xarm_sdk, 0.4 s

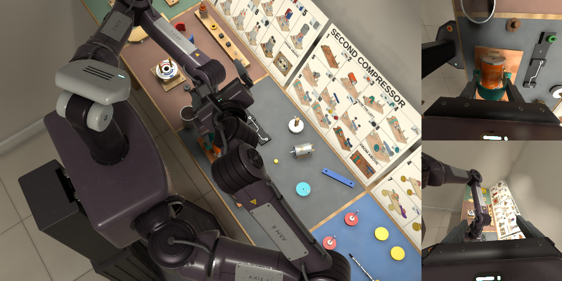R 324 35 564, 26 84 -48, 90 -3 43, 110. L 340 112 88, 0 -17 -99, 100 1 0, 59. Base. Camera 99 -461 1516, 14 37 -92, 87 -49 -7
right.set_servo_cartesian([324.0, 35.4, 564.0, 137.6, -50.0, 123.0])
right.set_gripper_position(850)
left.set_servo_cartesian([339.6, 111.9, 88.1, -180.0, 9.8, 90.6])
left.set_gripper_position(453)
base.move(0.0, 0.0, 0.0)

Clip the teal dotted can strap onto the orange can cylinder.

right.set_servo_cartesian([323.9, 35.5, 564.0, 137.6, -50.0, 123.1])
left.set_servo_cartesian([339.6, 111.6, 82.9, -180.0, 9.9, 90.6])
left.set_gripper_position(377)
